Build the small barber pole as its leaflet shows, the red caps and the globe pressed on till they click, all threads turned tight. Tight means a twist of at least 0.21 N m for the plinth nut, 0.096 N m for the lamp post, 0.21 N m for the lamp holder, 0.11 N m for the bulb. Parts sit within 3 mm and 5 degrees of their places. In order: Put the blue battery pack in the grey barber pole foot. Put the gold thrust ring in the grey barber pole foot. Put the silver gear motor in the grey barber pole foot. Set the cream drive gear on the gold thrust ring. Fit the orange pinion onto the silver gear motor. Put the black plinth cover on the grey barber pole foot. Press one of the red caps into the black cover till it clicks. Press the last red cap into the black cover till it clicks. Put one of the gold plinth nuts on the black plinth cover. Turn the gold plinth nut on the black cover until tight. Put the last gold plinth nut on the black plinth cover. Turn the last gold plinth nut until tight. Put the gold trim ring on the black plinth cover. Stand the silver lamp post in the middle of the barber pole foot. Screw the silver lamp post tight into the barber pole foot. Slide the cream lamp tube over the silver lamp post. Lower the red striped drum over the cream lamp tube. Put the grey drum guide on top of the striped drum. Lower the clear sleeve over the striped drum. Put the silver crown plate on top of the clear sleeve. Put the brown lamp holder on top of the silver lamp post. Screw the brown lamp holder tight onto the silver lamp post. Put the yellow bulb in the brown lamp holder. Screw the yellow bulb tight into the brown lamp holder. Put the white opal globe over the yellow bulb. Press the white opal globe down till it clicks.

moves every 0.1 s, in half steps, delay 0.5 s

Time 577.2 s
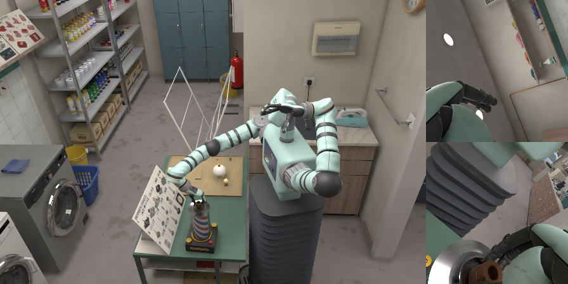C535 R462798545500600500597500477021t513522604i521556606m505556605e481758605 L541658502430521432569544443081t513510603i518411604m503410605e580691455

R501498504498596500500
R500498502498596500500
R500498502498596500500e510528565
R500498502498596500500
R500498502498596500500e506508540
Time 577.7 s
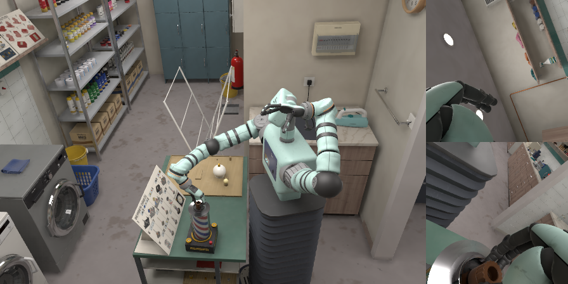C535 R462798545500600501583501444021t513522604i520555606m506556605e480763615 L542658502430521432569544443081t513510603i518411604m503410605e580691455

R501498504500596500500
R501498504500596500500e500500502
R500498502498596500500
R500498502500596500500
R501498504500596500500t503515496i499491497m499493497
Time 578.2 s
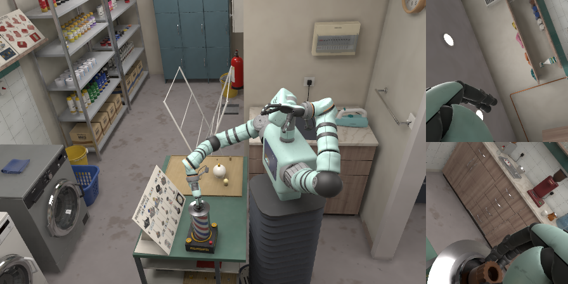C535 R462798545500600501506501400021t512522604i520555606m506556605e481771635 L542659502430521432569544443081t513510603i518411604m503410605e580691454

R501498504500598500500
R501498504500598500500
R501498504500590502500
R503496504502556502500
hold
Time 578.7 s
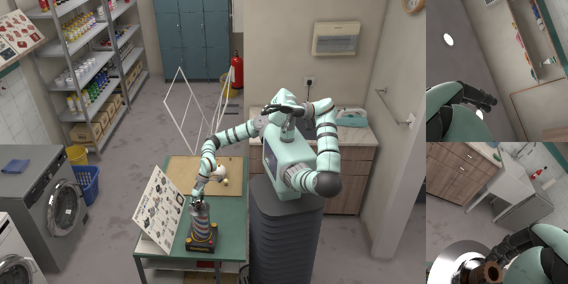C535 R462798545500600500425500434021t512522604i520555606m506556605e481770633 L542659502430521432569544443081t513510603i518411604m503410605e580691454

hold
hold
Rt502512497i499494498m500495498
Rt500504499i500498499m500498499
Rt500499500i500501500m500501500
